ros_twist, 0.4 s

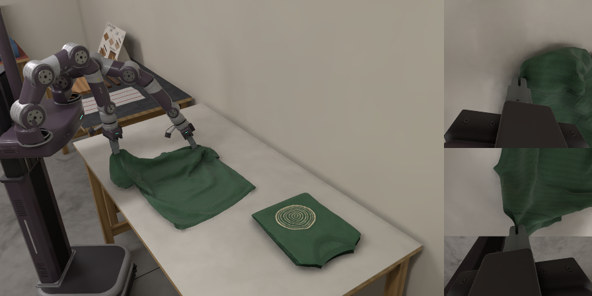R 282 58 132, 0 0 -100, 72 -70 0, 3. L 620 260 31, 37 5 -93, 34 -94 9, 3. Base. Camera 912 -1685 1137, -7 86 -50, 100 4 -6

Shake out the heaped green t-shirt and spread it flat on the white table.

right_twist: {linear: {x: -0.045, y: 0.068, z: -0.094}, angular: {x: 0.00, y: -0.02, z: 0.13}}
right_gripper: {position: 0.006}
left_twist: {linear: {x: 0.001, y: 0.000, z: -0.001}, angular: {x: 0.00, y: 0.00, z: 0.00}}
left_gripper: {position: 0.003}
cmd_vel: {linear: {x: 0.000, y: 0.000}, angular: {z: 0.000}}
